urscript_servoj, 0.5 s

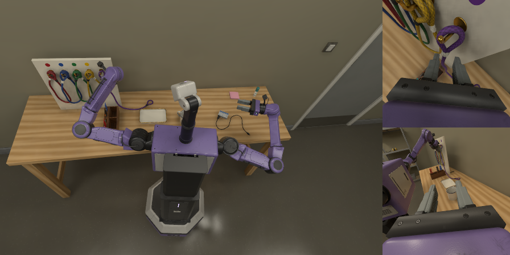R joints 127 116 71 117 137 93 -96, 354 -333 306, 20 98 -6, 98 -20 0, 42. L joints 156 89 58 118 19 131 14, 450 497 307, 47 46 -75, 70 -71 0, 32. Torso joints 658. Base. Camera -535 68 1283, 57 -8 -82, 1 -99 11
servoj([2.2163, 2.0159, 1.2466, 2.0342, 2.3876, 1.6318, -1.6800]) # right
rq_move(141) # right
servoj([2.7204, 1.5571, 1.0141, 2.0581, 0.3292, 2.2915, 0.2461]) # left
rq_move(169) # left
set_torso([0.658])
set_base([0.000, 0.000, 0.0000])

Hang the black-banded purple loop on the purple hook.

servoj([2.2163, 2.0161, 1.2471, 2.0338, 2.3872, 1.6328, -1.6799]) # right
servoj([2.7361, 1.5424, 1.0248, 2.0719, 0.3133, 2.3613, 0.1923]) # left
rq_move(140) # left
set_base([0.000, 0.000, -0.0003])
